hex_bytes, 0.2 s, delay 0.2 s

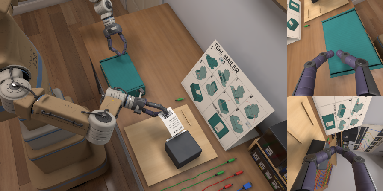R 83 1022 576, 95 25 -20, 25 -97 -4, 0, tips 0 -4 144, 0 6 145. L -124 1024 933, 34 72 -61, -94 26 -21, 4, tips 0 11 146, 0 -9 146. Base. Camera 1910, -1 84 55, 100 1 0

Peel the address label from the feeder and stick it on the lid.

9E478769F8F4A3C76CFFE800800800800800800800800800800800800F84800800800800800800800800800
